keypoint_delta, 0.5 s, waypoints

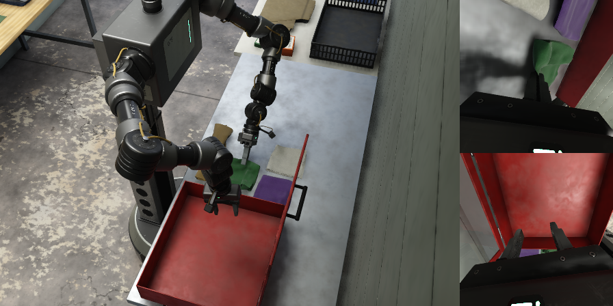R -45 1313 844, 10 99 -4, -98 10 15, 55. L 21 1521 1214, -23 70 -67, -23 -71 -66, 3. Base. Camera 1545, -2 77 64, 100 3 0

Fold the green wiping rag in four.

R498501498501500499501500499 L497500496500500501500500501 B500500500
